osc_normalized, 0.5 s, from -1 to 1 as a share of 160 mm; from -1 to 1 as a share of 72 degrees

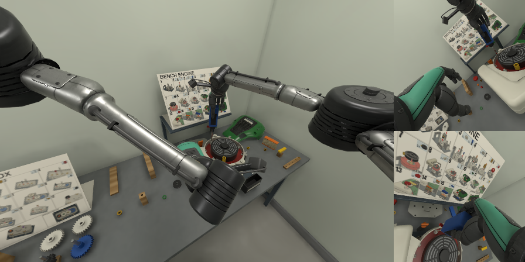R 670 -76 390, -1 -2 -100, 100 -3 0, 35, tips 15 20 124, 20 70 125, 3 71 125, -13 70 121, -28 66 109. L 348 23 384, 31 16 -94, -88 -32 -34, 69, tips 15 -5 124, 24 -89 126, 6 -89 125, -10 -40 66, -21 -39 60. Base. Head 0 35. Camera 93 0 702, 81 0 -59, 0 -100 0

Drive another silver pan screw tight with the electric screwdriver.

[-0.003, -0.001, -0.002, 0.000, 0.000, 0.000, 0.58, 0.000, 0.000, 0.000, 0.000, 0.000, 0.000, 0.000, 0.000, 0.000, 0.000, 0.000, 0.000, 0.000, 0.000, 0.000, 0.000, 0.000, 0.000, 0.000, 0.000, 0.000, -0.44, 0.000, 0.000, 0.000, 0.000, 0.000, 0.000, 0.000, 0.000, 0.000, 0.000, 0.000, 0.000, 0.000, 0.000, 0.000, 0.000, 0.000, 0.000, 0.000, 0.000]
